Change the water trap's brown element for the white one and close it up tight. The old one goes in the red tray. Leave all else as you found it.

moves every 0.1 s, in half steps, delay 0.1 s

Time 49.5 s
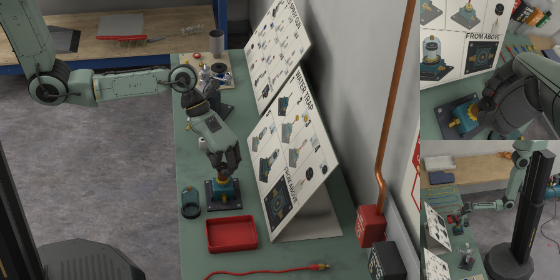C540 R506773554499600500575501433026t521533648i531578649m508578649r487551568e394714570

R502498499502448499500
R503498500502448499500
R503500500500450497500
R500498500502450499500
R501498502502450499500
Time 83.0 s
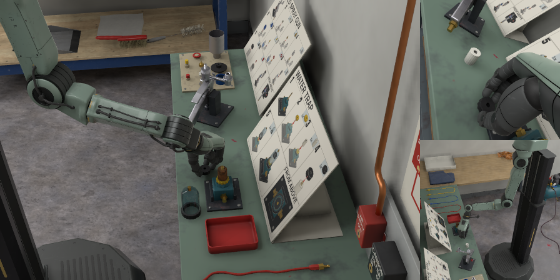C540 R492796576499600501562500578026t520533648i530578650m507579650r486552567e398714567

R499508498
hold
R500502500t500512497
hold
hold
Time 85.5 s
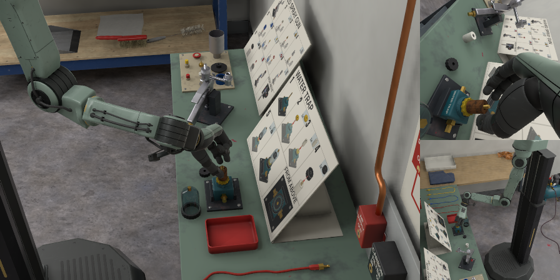C540 R505776554549587494513499599038t520528648i531585650m508585650r486548580e401713562

R499516498
hold
R500500500
hold
Rt500501500i500498500m500497499
Rt500504500i500495500m500494499
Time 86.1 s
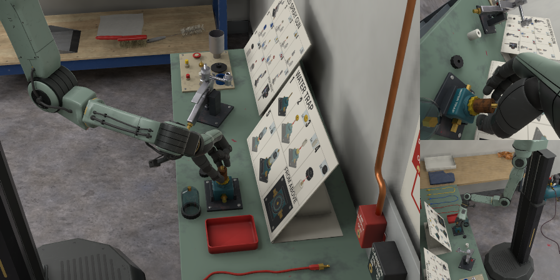C540 R505778554549587494513500599038t520528648i531585650m508585650r486548580e401713562

Rt500508500i500492500m500491500
Rt500510500i500490500m500490500
Rt500509500i500495500m500496500
Rt500499500i500496500m500496500
Rt500501499i500499499m500499499r500500499
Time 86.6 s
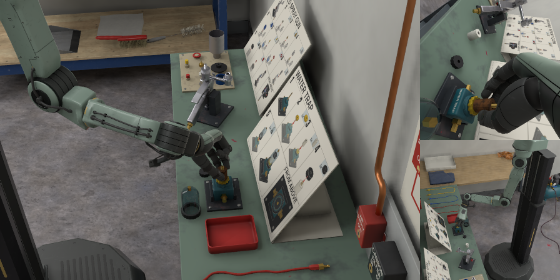C540 R505778554549587494513500599020t520536649i531575650m508576650r486548580e401713562

Rt500505498i499497498m499497498r500500497
R500498500t501510497m499497498r500500496
R500484500t501509498i499497499r500500496
R500470500i500496499m500496499r500500497
R500462500r500500497
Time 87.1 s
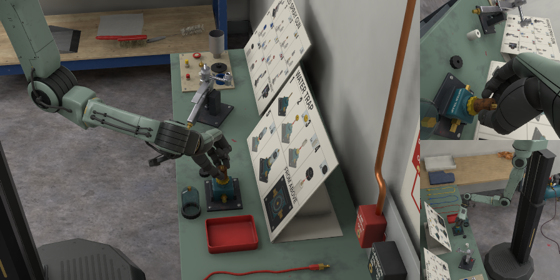C540 R505775554549587494513500599019t520537648i530575649m508575649r486548575e400713563

R500458500r500501497
R500456500500504500500t500508498r500501497
R502460493500512500500r500501497
R507476468501528502500
R510496438501546504500r500501497
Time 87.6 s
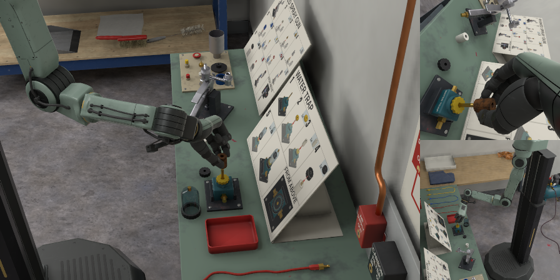C540 R505764552548587490520500598019t520536648i531575649m508575649r486550570e398714563

R514516422501556504500
R515532413501560502500
R516544412501562502500r500502499
R516550415500562503500
R515552426500562503500
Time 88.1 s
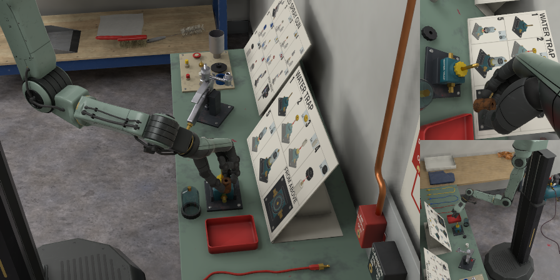C540 R509772529533589470568499573019t520536648i531575649m508575649r486552567e398714562

R512554437500560500500
R509546458500554500500
R507534478500548500500
R505520493499532498500
hold
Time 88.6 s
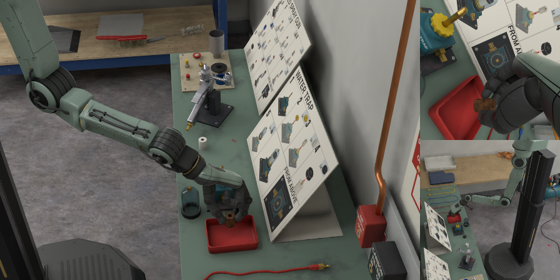C540 R510784516513591460595500531019t520536648i531575649m508575649r486552567e400713562

hold
R500500500
hold
R502510499
R505524496
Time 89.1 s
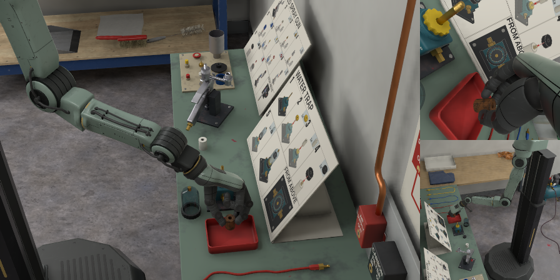C540 R510785516513590459596499528019t520536648i531575649m508575649r486552567e400713563

R503532497
R502534499
R500530500
R498520501
R498510501
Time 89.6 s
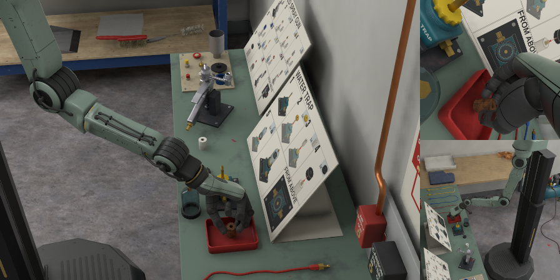C540 R511793515513590459596500528019t520536648i531575649m508575649r486552567e402713561

hold
hold
Rt500505499i499497500m500497499
Rt500501500i500499500m500499500
Rt500499500i500501500m500501500
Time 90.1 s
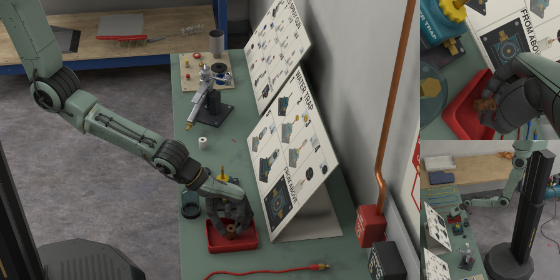C540 R511794515513590459596499529019t520536648i531575650m508575649r486552567e402713561

R500500500500498500500
Rt500499500i500501500m500501500
R500498500i500502500m500501500
R500482500t500497500i500503500m500503500
R500462500501502502500t500498500
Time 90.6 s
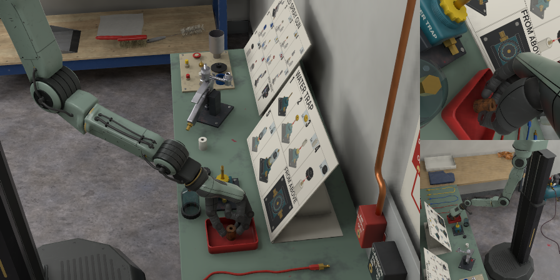C540 R511793515513590459596500529023t520534648i531577650m508577650r486552567e402713561

R498438504i500502500m500504500r500498504
R496420511504500502500t500499500i500502500r500497508
R490416528508500503500i500502500r500497508
R483420544510500505500r500499506
R476436564511500504500r500499505
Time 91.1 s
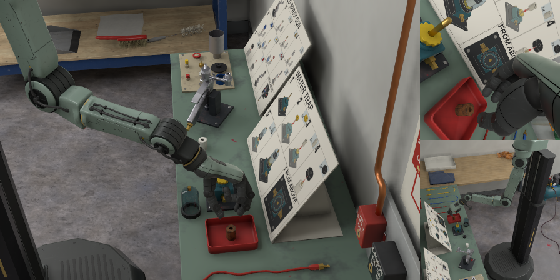C540 R509774520511592463596500529030t519532648i531580650m508581650r486549575e396714565

R472452577511500504500
R470470587511498504500
R469482593511498504500
R469494593512500505500
R469502593512500505500
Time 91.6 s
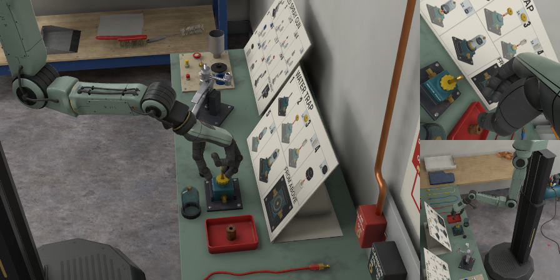C540 R501764543509595472596500530030t519532648i531581650m508581650r486548579e385715570

R472508593512498505500
R472514593514498504500
R472518593514498504500
R474522592512498505500
R479526592514500504500
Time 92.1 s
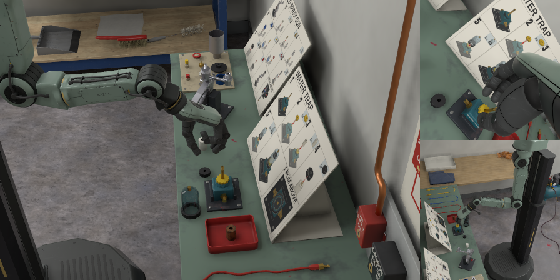C540 R493767569505598482595500531030t519532648i531581650m508581650r486548579e377714570

R481530591514500504500
R484534591513498502500
R488538590513498502500
R493542583511498504500
R500540574511498504500
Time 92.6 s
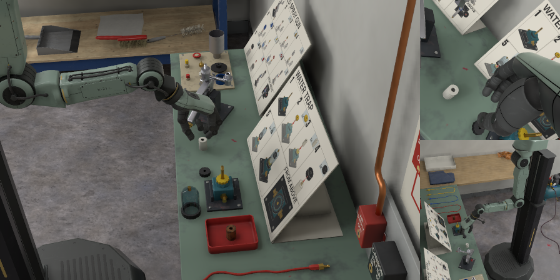C540 R489776594502600493595500531030t519532648i531581650m508581650r486548579e377714568

R508534554513500502500
R507526536511500504500
R506514516
hold
R500500500502500499500
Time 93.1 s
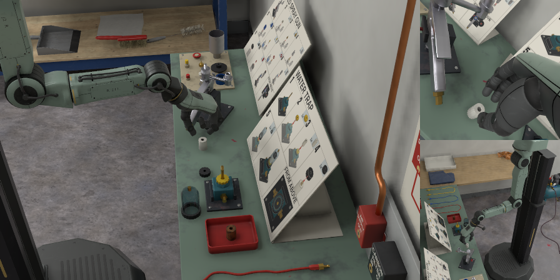C540 R490783605499600499595501532030t519532648i531581650m508581650r486548579e381715569

hold
R500502500t500497500i500503500m500502500
R502514499t500496500m500503500
R504526499
R503538500
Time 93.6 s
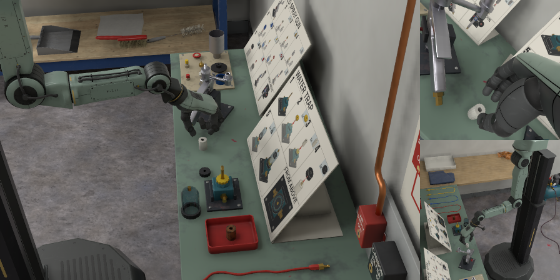C540 R490785605500600500595500532035t519529648i531583650m508583650r486548579e381715569

R500544500
R500538500
R500524500
R499512498
hold
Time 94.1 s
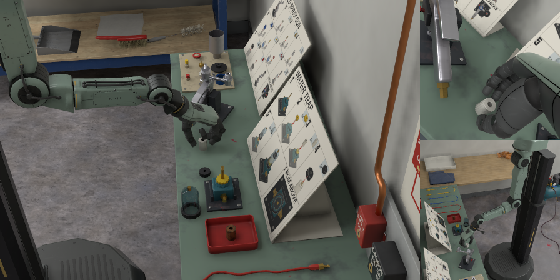C540 R491795605500600500595500532037t519528648i531584650m508584650r486548579e383715570

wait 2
Rt500501500i500499500m500499500
Rt500505500i500496500m500495500
Rt500508500i500492500m500492500
Rt500510500i500490500m500490500
Rt500501500i499500500m500499500
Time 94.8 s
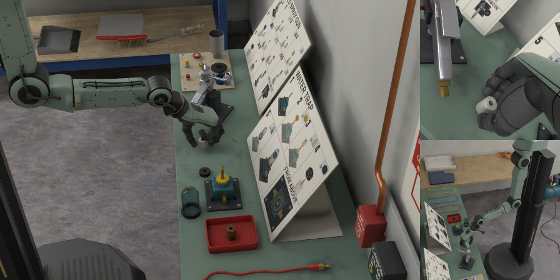C540 R490795605500600500595500532025t519534648i531578650m508578650r486548579e383715570

Rt501504499i499499499m500498499r500501498
R500498500t501506498i499498499m500498498r500500496
R502480499500504500500m500496499
R505460490500508500500t500505499r500500497
R511446464500512500500r500500497
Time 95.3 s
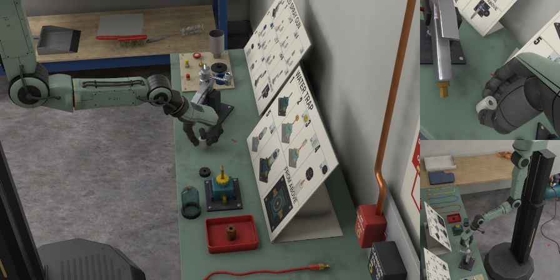C540 R491792605500600500596500530019t520537648i530576649m508575649r486548576e382715569

R519438436500516500500r500500497
R524438424500518500500r500501497
R526442417500518500500r500501497
R527444413498520501500
R529446411498520501500r500501497
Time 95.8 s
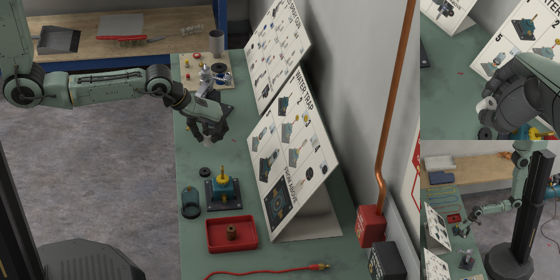C540 R496775586500600501599499514019t520537648i530576649m508575650r486549571e382715570

R529450408498520501500
R531454407498520501500
R529462408498518501500r500502499
R527474415497518500500
R520498438497518500500
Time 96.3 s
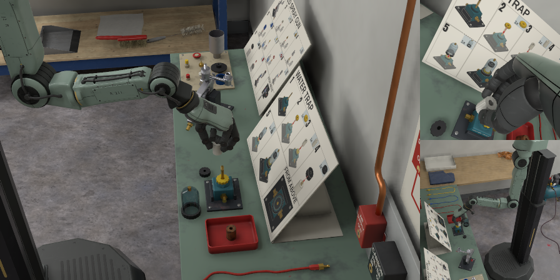C540 R504763561500600501600500496019t520537648i530576649m508575650r486551568e390715569

R511514464498516501500
R504514483
hold
R500500500499500498500
hold
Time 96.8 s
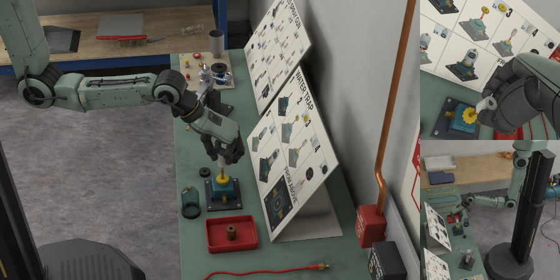C540 R506765554500600501599501487019t520537648i530576649m508575650r486552568e391714569

hold
R500506500
R499512498
R499516498
R499516498
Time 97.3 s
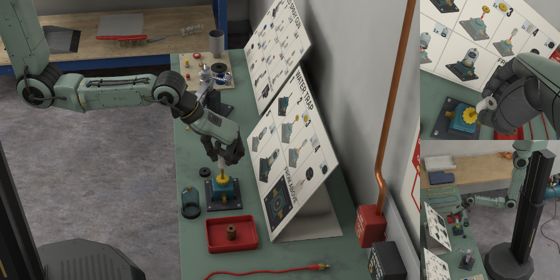C540 R506766554500600501599500487019t520537648i530576649m508575650r486552568e391714569

R500522500
R498528501
R500534500
R500536500
R500530500
